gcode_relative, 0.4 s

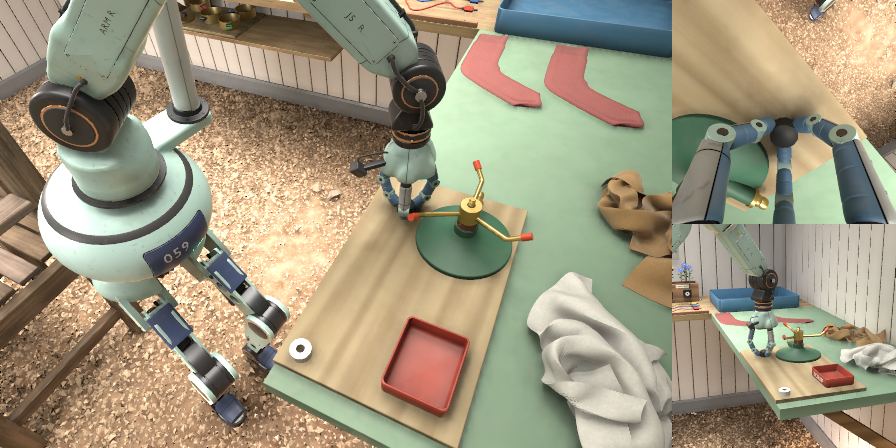R 399 266 848, 0 0 -100, -43 90 0, 25, tips 0 -20 146, 17 10 146, -18 11 145. Base. Camera 656 -232 1417, -44 51 -74, 80 60 -6

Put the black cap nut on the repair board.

G91 G1 X-0.1 Y0.0 Z0.6 A0.0 B0.0 C0.0 S29.8
M100 (thumb) 0.0 -20.7 8.8
M100 (index) 25.0 14.5 14.0
M100 (middle) -24.2 13.6 12.2
